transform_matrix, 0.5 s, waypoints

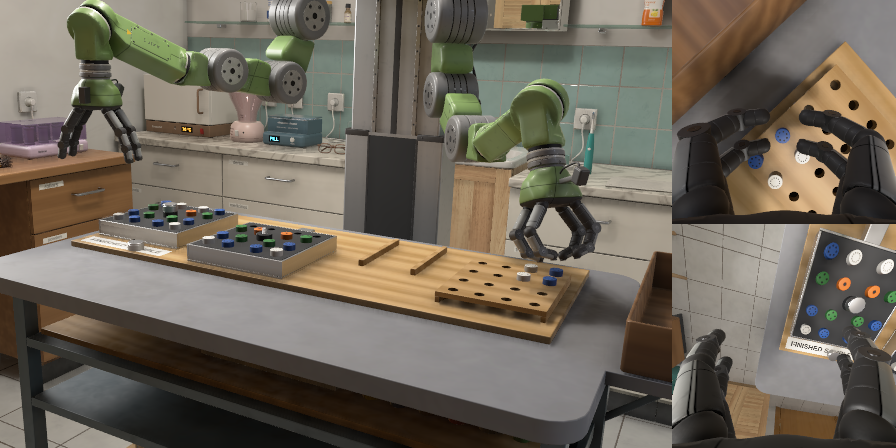R 581 -364 171, 0 0 -100, -26 97 0, 126, tips 18 -74 147, 18 74 147, -18 74 147, -18 -74 147. L 503 537 74, 26 26 -93, 72 -70 0, 28, tips 18 22 131, 18 -22 131, -18 -22 131, -18 22 131. Base. Camera 1613 719 390, -86 -45 -24, -47 88 3
right matrix: -0.966 -0.258 -0.002 0.581 -0.258 0.966 -0.001 -0.364 0.002 0.000 -1.000 0.171; gripper: 0.126; thumb: 0.018 -0.074 0.147; index: 0.018 0.074 0.147; middle: -0.018 0.074 0.147; ring: -0.018 -0.074 0.147
left matrix: 0.646 0.717 0.261 0.503 0.667 -0.697 0.264 0.537 0.371 0.003 -0.929 0.074; gripper: 0.028; thumb: 0.018 0.022 0.131; index: 0.018 -0.022 0.131; middle: -0.018 -0.022 0.131; ring: -0.018 0.022 0.131
base: 0.000 0.000 0.000

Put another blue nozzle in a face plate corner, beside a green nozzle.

right matrix: -0.966 -0.258 -0.002 0.581 -0.258 0.966 0.000 -0.364 0.002 0.001 -1.000 0.171
left matrix: 0.644 0.718 0.264 0.502 0.665 -0.696 0.271 0.540 0.378 0.001 -0.926 0.040; middle: -0.018 -0.022 0.130
